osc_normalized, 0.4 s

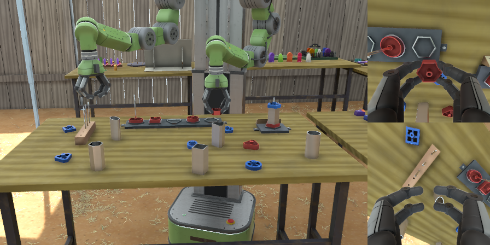R 581 -340 155, -1 1 -100, -86 50 1, 18, tips 18 -17 131, 18 17 131, -18 17 131, -18 -17 130. L 346 85 76, 1 2 -100, -34 94 1, 28, tips 19 23 146, 18 -21 146, -18 -21 146, -18 23 146. Base. Camera 1731 385 478, -91 -29 -31, -30 95 -2

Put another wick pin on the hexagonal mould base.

[0.103, -0.153, -0.092, -0.006, 0.010, -0.013, 0.71, 0.000, 0.000, 0.000, 0.000, 0.000, 0.000, 0.000, 0.000, 0.000, 0.000, 0.000, 0.000, -0.183, -0.138, -0.097, 0.000, 0.000, 0.000, 0.78, 0.000, 0.000, 0.000, 0.000, 0.000, 0.000, 0.000, 0.000, 0.000, 0.000, 0.000, 0.000, 0.000, 0.000, 0.000]
